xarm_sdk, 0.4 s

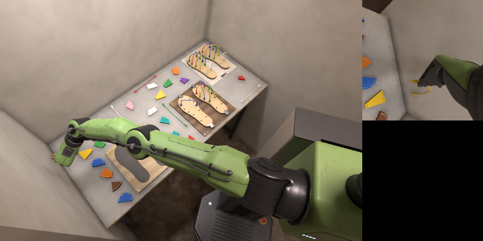R 70 -856 206, -12 -56 -82, 99 -2 -14, 0, tips 16 42 126, 17 56 127, 7 44 68, -10 41 60. Base. Camera 245 -312 1105, -47 -14 -87, -30 95 1
arm.set_servo_cartesian([70.1, -855.8, 205.8, -170.5, 33.9, 94.3])
arm.set_gripper_position(0)
arm.move_thumb(16.1, 42.3, 125.9)
arm.move_index(16.8, 55.9, 126.7)
arm.move_middle(6.6, 44.0, 67.6)
arm.move_ring(-10.0, 41.0, 60.3)
base.move(0.0, 0.0, 0.0)

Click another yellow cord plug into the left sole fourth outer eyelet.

arm.set_servo_cartesian([75.8, -845.9, 207.9, -168.4, 33.4, 102.9])
arm.move_thumb(15.7, 51.3, 123.5)
arm.move_index(18.1, 44.9, 124.0)
arm.move_middle(6.6, 43.8, 67.7)
arm.move_ring(-10.0, 41.0, 60.4)
